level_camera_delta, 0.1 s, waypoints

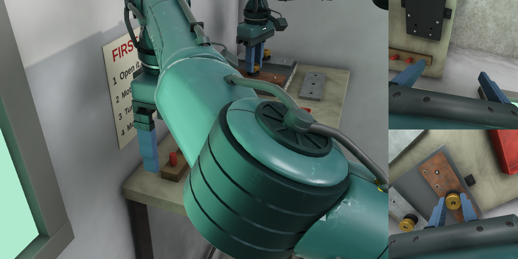R 152 400 958, 0 100 0, -67 0 -75, 29. L -46 317 472, 0 100 0, -41 0 -91, 110. Base. Camera 1317, -2 53 85, 100 3 0

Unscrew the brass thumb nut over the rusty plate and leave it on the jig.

R500501500500501499471 L500500500 B499500500
